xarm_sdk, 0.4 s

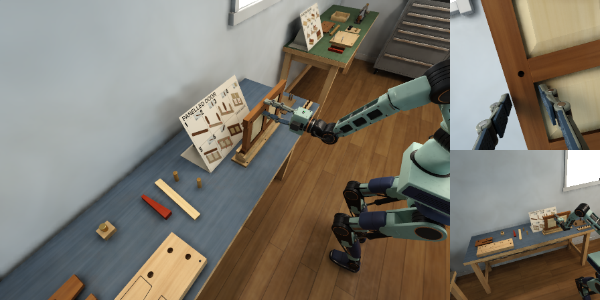R 706 195 241, 100 0 0, 0 0 -100, 52. Base. Camera 426 953 835, 37 -56 -74, -83 -56 1
arm.set_servo_cartesian([705.7, 195.0, 241.4, -90.0, -0.1, -90.1])
arm.set_gripper_position(319)
base.move(0.0, 0.0, 0.0)

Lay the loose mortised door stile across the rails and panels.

arm.set_servo_cartesian([681.2, 192.8, 241.3, -91.6, -0.7, -90.4])
base.move(0.2, 0.1, 0.0)
